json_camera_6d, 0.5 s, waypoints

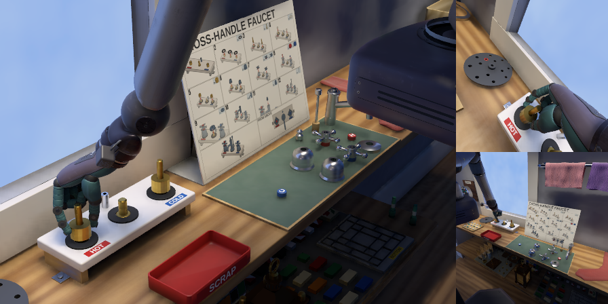R -250 121 1157, -4 92 39, -98 -12 19, 7, tips -3 31 124, 32 61 126, 6 44 69, -10 42 62, -22 40 55. Base. Camera 734, 1 -88 -47
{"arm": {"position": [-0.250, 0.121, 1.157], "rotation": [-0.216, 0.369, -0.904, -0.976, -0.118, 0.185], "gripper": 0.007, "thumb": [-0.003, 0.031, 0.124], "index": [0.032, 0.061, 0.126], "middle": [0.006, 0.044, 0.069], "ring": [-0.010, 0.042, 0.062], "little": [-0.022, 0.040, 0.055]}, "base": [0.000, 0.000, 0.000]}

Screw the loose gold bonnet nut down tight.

{"arm": {"position": [-0.250, 0.121, 1.157], "rotation": [-0.217, 0.368, -0.904, -0.975, -0.118, 0.186], "gripper": 0.001, "thumb": [0.016, 0.034, 0.122], "index": [0.018, 0.058, 0.124], "middle": [0.006, 0.044, 0.070], "ring": [-0.010, 0.042, 0.062], "little": [-0.022, 0.040, 0.055]}, "base": [0.000, 0.000, 0.000]}
